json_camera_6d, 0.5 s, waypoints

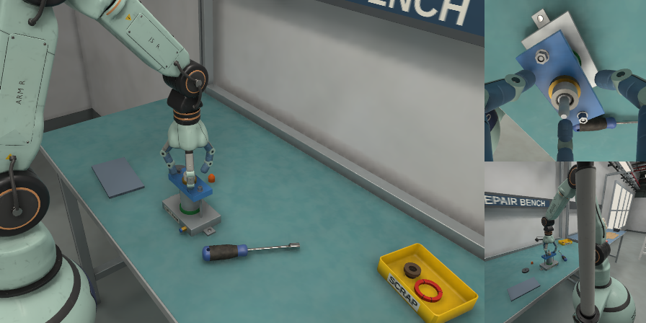R -128 30 1039, -3 83 55, 93 23 -28, 69, tips 0 -43 146, 37 21 146, -36 21 146. Base. Camera 1591, 3 -83 -55
{"arm": {"position": [-0.128, 0.030, 1.039], "rotation": [0.359, -0.505, 0.785, 0.933, 0.225, -0.281], "gripper": 0.069, "thumb": [0.000, -0.043, 0.146], "index": [0.037, 0.021, 0.146], "middle": [-0.036, 0.021, 0.146]}, "base": [0.000, 0.000, 0.000]}

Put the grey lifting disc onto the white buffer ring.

{"arm": {"position": [-0.127, 0.005, 1.022], "rotation": [0.359, -0.505, 0.785, 0.933, 0.225, -0.281], "gripper": 0.069, "thumb": [0.000, -0.043, 0.146], "index": [0.038, 0.022, 0.146], "middle": [-0.038, 0.022, 0.146]}, "base": [0.000, 0.000, 0.000]}
